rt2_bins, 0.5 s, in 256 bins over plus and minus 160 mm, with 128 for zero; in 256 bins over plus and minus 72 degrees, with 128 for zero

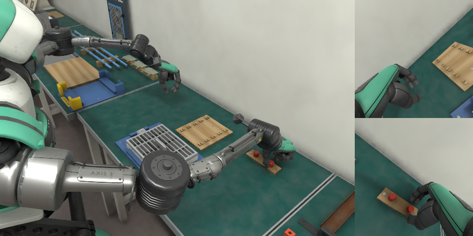R 748 -177 29, 5 2 -100, 97 25 5, 30, tips 15 25 124, 24 69 125, 7 69 125, -10 40 66, -22 39 60. L 567 240 122, 0 -1 -100, -100 -9 0, 18, tips 15 -30 125, 24 -64 125, 6 -63 126, -10 -40 66, -21 -39 59. Base. Camera 215 -658 670, 32 75 -58, 92 -40 -2

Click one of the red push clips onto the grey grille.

0 128 128 128 128 128 128 198 128 131 128 128 125 128 128 124 128 128 128 128 128 128 128 128 128 128 128 128 128 207 128 128 128 128 128 128 128 128 128 128 128 128 128 128 128 128 128 128
